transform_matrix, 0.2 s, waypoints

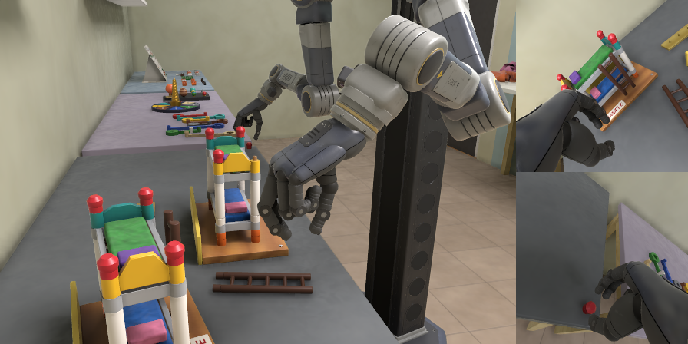R 141 -505 45, 0 0 -100, 86 -52 0, 32, tips 15 23 124, 24 70 126, 6 70 125, -9 40 66, -21 39 60. L 523 461 185, 0 0 -100, -96 29 0, 25, tips 15 -27 124, 23 -67 126, 7 -67 125, -10 -40 66, -21 -39 59. Base. Camera 796 898 426, -42 -85 -32, -90 44 -1
right matrix: 0.516 0.857 0.001 0.141 0.857 -0.516 -0.002 -0.505 -0.002 0.002 -1.000 0.045; gripper: 0.032; thumb: 0.015 0.023 0.124; index: 0.024 0.070 0.126; middle: 0.006 0.070 0.125; ring: -0.009 0.040 0.066; little: -0.021 0.039 0.060
left matrix: -0.288 -0.958 -0.004 0.523 -0.958 0.288 0.002 0.461 -0.001 0.004 -1.000 0.185; gripper: 0.025; thumb: 0.015 -0.027 0.124; index: 0.023 -0.067 0.126; middle: 0.007 -0.067 0.125; ring: -0.010 -0.040 0.066; little: -0.021 -0.039 0.059
base: 0.000 0.000 0.000

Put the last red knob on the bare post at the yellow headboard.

right matrix: 0.518 0.856 -0.001 0.140 0.856 -0.518 0.000 -0.504 0.000 -0.001 -1.000 0.031; index: 0.024 0.071 0.125; little: -0.021 0.039 0.059
left index: 0.024 -0.068 0.126; little: -0.021 -0.040 0.059
